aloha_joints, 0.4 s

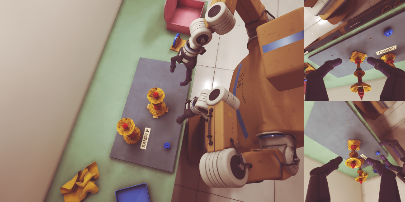R joints 144 9 -99 97 -69 34 62, 382 -41 1094, 28 19 -94, -57 82 0, 59, tips 0 -38 146, 0 37 147. L joints 132 17 -95 123 -69 17 80, 343 81 994, 27 -17 -95, 54 84 0, 60, tips 0 39 138, 0 -38 138. Torso joints 415. Base. Camera 393 382 1853, 11 -37 -92, -99 -9 -8
[2.304, 0.290, -1.653, 2.152, -1.213, 0.290, 1.388, 0.47, 0.000, 0.039, 0.138, 0.000, -0.038, 0.138, 2.518, 0.150, -1.720, 1.694, -1.211, 0.586, 1.086, 0.47, 0.000, -0.038, 0.146, 0.000, 0.037, 0.147, 0.415, 0.000, 0.000, 0.000]

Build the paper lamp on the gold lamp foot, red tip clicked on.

done
